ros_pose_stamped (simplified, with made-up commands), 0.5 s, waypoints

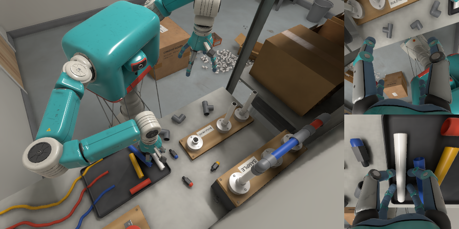R 403 -316 872, -1 -1 -100, -94 -34 1, 37, tips 0 -26 123, 25 0 123, 0 25 123, -26 0 123. L 419 -1 1116, 0 0 -100, 0 -100 0, 126, tips 0 73 123, 73 0 123, 0 -73 123, -73 0 123. Base. Camera 606 -535 1580, -26 49 -83, 86 50 3
right_pose: {position: {x: 0.4027, y: -0.3160, z: 0.8719}, orientation: {x: 0.818, y: -0.576, z: -0.002, w: 0.004}}
right_gripper: {position: 0.0374}
right_thumb: {thumb_x: 0.0000, thumb_y: -0.0256, thumb_z: 0.1230}
right_index: {index_x: 0.0254, index_y: 0.0000, index_z: 0.1232}
right_middle: {middle_x: 0.0000, middle_y: 0.0252, middle_z: 0.1233}
right_ring: {ring_x: -0.0257, ring_y: 0.0000, ring_z: 0.1231}
left_pose: {position: {x: 0.4189, y: -0.0010, z: 1.1159}, orientation: {x: 1.000, y: 0.000, z: -0.001, w: 0.000}}
left_gripper: {position: 0.1261}
left_thumb: {thumb_x: 0.0000, thumb_y: 0.0727, thumb_z: 0.1231}
left_index: {index_x: 0.0728, index_y: 0.0000, index_z: 0.1231}
left_middle: {middle_x: 0.0000, middle_y: -0.0728, middle_z: 0.1231}
left_ring: {ring_x: -0.0728, ring_y: 0.0000, ring_z: 0.1231}
base: {forward: 0.0000, left: 0.0000, turn_left: 0.000}

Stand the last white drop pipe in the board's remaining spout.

right_pose: {position: {x: 0.4026, y: -0.3162, z: 0.8715}, orientation: {x: 0.818, y: -0.576, z: -0.001, w: 0.005}}
right_gripper: {position: 0.0000}
right_thumb: {thumb_x: 0.0000, thumb_y: -0.0027, thumb_z: 0.1123}
right_index: {index_x: -0.0060, index_y: 0.0000, index_z: 0.1065}
right_middle: {middle_x: 0.0000, middle_y: -0.0060, middle_z: 0.1066}
right_ring: {ring_x: 0.0049, ring_y: 0.0000, ring_z: 0.1073}
base: {forward: -0.0001, left: 0.0000, turn_left: 0.000}
